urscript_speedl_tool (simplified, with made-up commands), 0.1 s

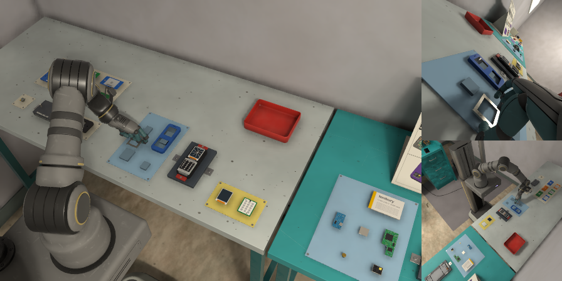R -301 955 807, 6 100 2, 88 -4 -47, 32, tips 12 9 91, 13 70 91, 5 36 61. Base. Camera 962, -5 77 64, 100 7 0

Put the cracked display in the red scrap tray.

speedl(in_tool([0.015, 0.084, -0.128, 0.03, 0.17, 0.01]), a=5)
rq_move(164)
set_thumb([0.006, 0.022, 0.001])
set_index([0.002, -0.023, -0.004])
set_middle([0.000, 0.000, 0.000])
set_base([0.000, 0.000, 0.00])
